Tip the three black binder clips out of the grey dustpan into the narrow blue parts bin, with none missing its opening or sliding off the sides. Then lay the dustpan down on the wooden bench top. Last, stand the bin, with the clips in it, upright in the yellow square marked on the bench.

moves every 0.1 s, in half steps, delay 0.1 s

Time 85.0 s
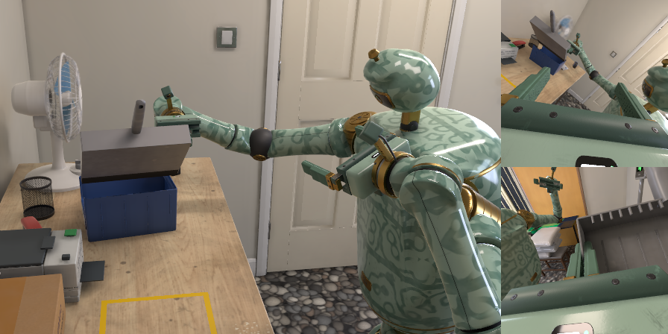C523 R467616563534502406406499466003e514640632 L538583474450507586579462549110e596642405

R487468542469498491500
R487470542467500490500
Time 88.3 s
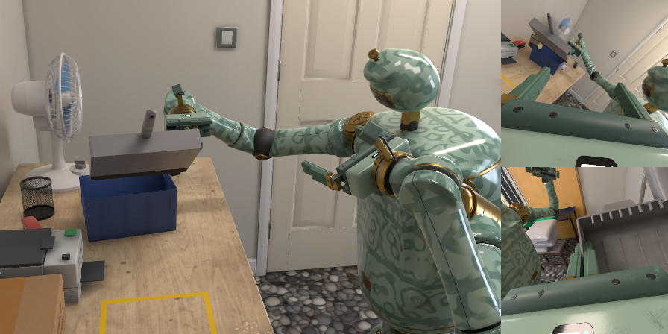C523 R475618555531519407405500468003e516641636 L538583474450506586579462549110e596642405

R573544445536506513500
R572546447536504513500
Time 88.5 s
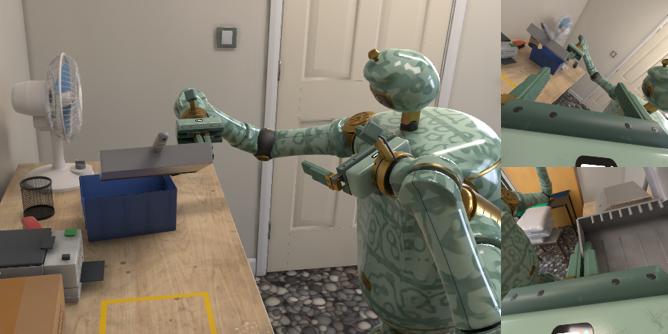C523 R483623549528533410404500471003e517642637 L538583474450507586579462549110e595642405

R569550450536504513500
R567556451535506515500
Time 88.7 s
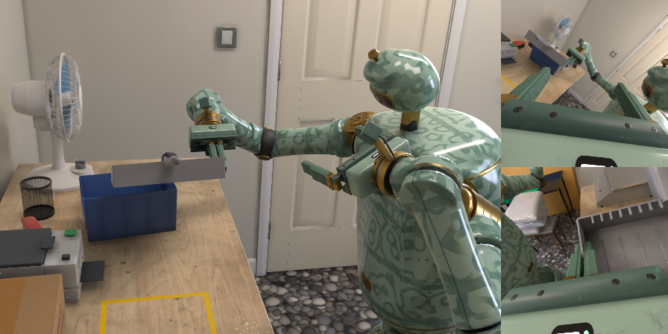C523 R491628544525546415404501472003e517641637 L538583474450506586579462549110e595642405

R561566456531504514500
R553578464528502511500
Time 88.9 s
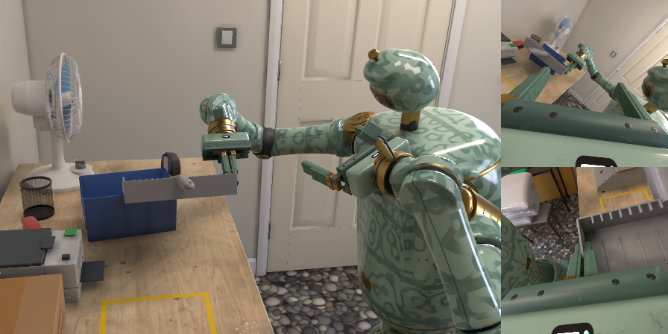C523 R500636537519560423403499475003e515640635 L538583474450506586579462549110e595642405

R537590475521502508500
R519594487511502505500
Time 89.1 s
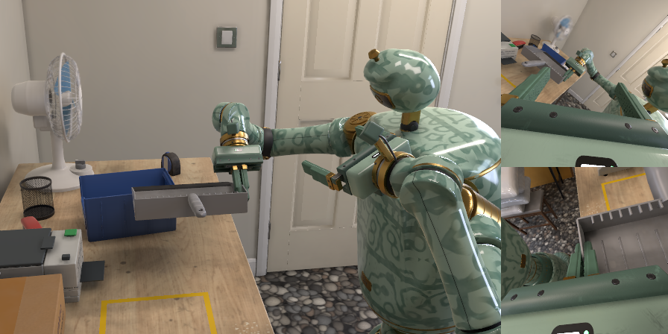C523 R505645533517568429403499476003e515642634 L538583474450506586579462549110e595642405

R509598497
R504600501501500502500
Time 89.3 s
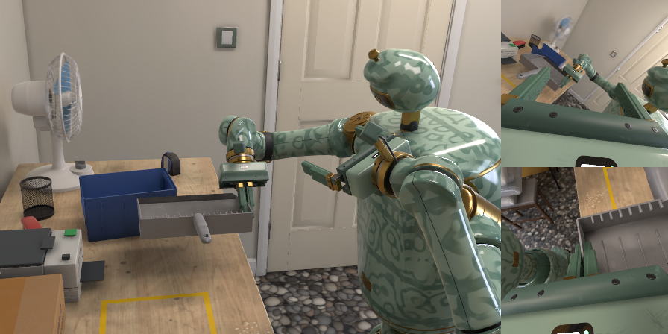C523 R506653532516570430403499476003e516644634 L538583474450506586579462549110e595642405

R499598502
R499594502
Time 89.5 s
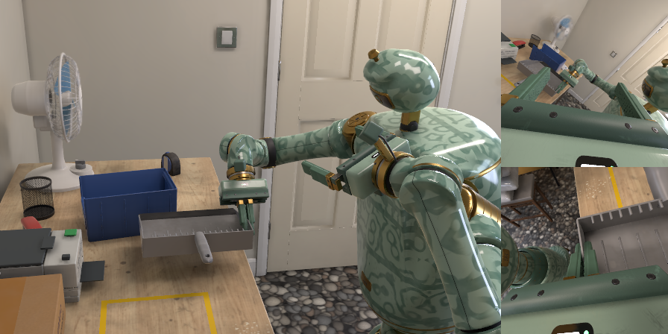C523 R507666532516570430403499476003e520651636 L538583474450507586579462549110e595642405

R499572502e521534500
R501546502
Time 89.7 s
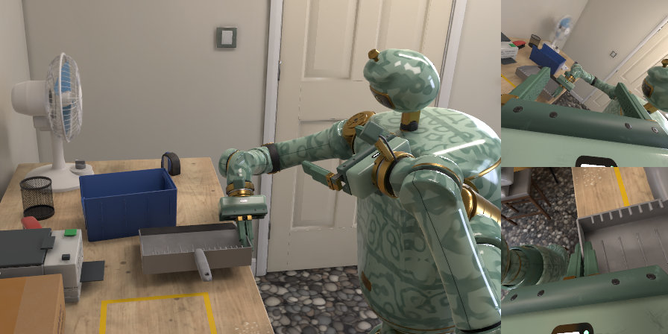C523 R507674532516570430403499476003e522653636 L538583474450507586579462549110e596642405

R502524501501500502500
R500514500
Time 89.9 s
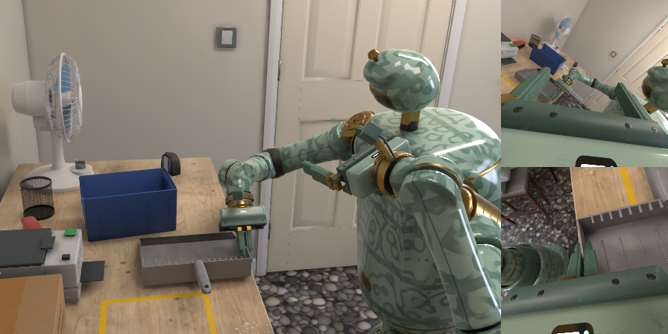C523 R507679532516570430403499476003e524656636 L538583474450507586579462549110e595642405

R500506500
hold
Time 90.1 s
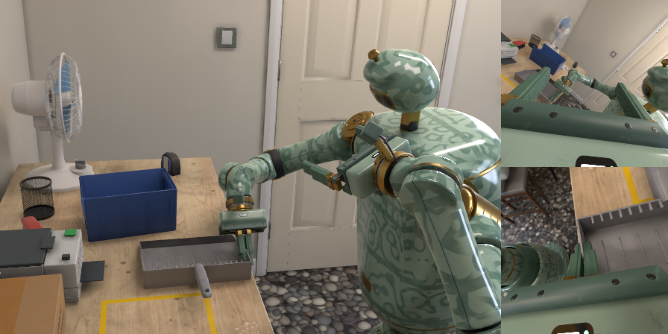C523 R507681532516570431403499476003e524657636 L538583474450507586579462549110e595642405

hold
R499500502502500501539
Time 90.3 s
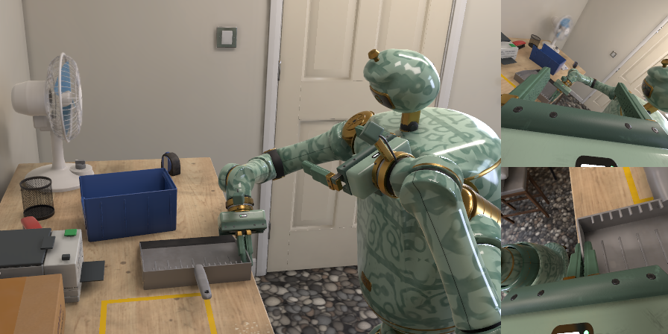C523 R507681532516570431403499476003e524657636 L538583474450506586579462549110e595642405

hold
hold
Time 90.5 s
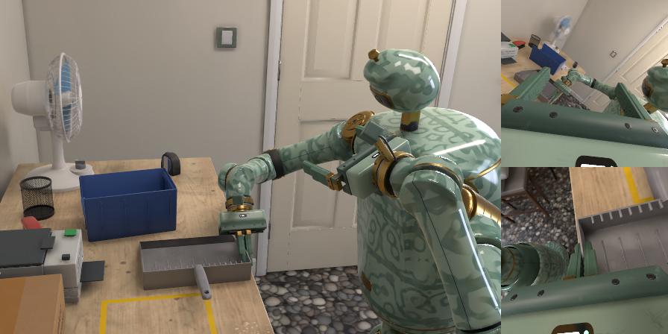C523 R507681532517571431403499476003e524657636 L538583474450506586579462549110e595642405

R502502501
hold
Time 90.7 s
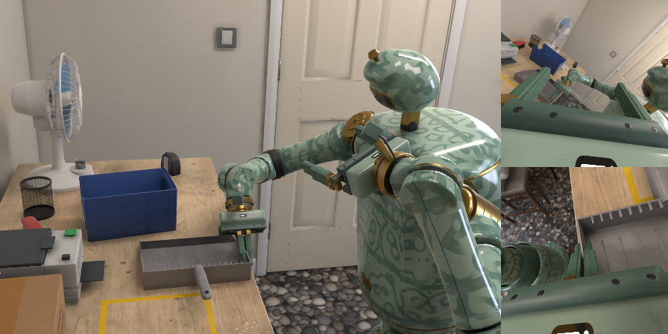C523 R507681532517570431403499476003e524657636 L538583474450506586579462549110e595642405

hold
R500498500
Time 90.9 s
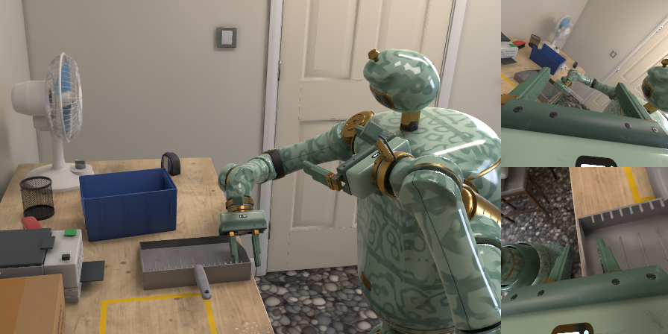C523 R507682532516571431403499476042e524657636 L538583474450506586579462549110e595642405

hold
R499490502
